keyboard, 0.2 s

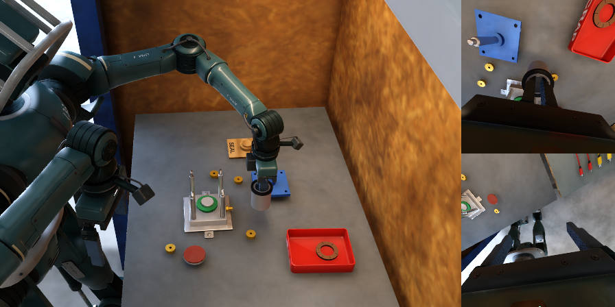R -205 739 627, 0 100 0, -17 0 -98, 110. L 98 985 992, -1 100 0, 9 0 -100, 12. Base. Camera 1105, 1 66 75, 100 -2 0

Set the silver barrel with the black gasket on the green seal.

L> a18 r38 w2 z3
